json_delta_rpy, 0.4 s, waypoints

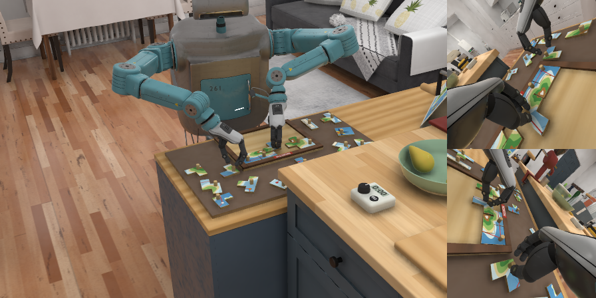R 618 -75 60, 0 0 -100, 49 87 0, 18, tips 15 30 124, 24 63 126, 6 63 125. L 525 96 47, -1 0 -100, -99 17 1, 4, tips 16 -36 125, 24 -55 125, 6 -55 125. Base. Camera 2191 -370 968, -87 15 -48, 20 98 -6

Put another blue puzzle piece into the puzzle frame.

{"right": {"position": {"x": 0.0, "y": -0.1, "z": 0.0}, "grip": 0.19, "thumb": {"thumb_x": -0.2, "thumb_y": 0.1, "thumb_z": 0.0}, "index": {"index_x": 0.0, "index_y": 0.1, "index_z": 0.0}, "middle": {"middle_x": 0.0, "middle_y": 0.1, "middle_z": 0.0}}, "left": {"position": {"x": 3.8, "y": -2.5, "z": -5.8}, "rotation": {"roll": 0.0, "pitch": -0.1, "yaw": 0.0}, "grip": 0.00, "thumb": {"thumb_x": 0.0, "thumb_y": -2.5, "thumb_z": -0.5}, "index": {"index_x": -0.5, "index_y": 1.0, "index_z": 0.0}, "middle": {"middle_x": -0.1, "middle_y": 2.3, "middle_z": -1.0}}}
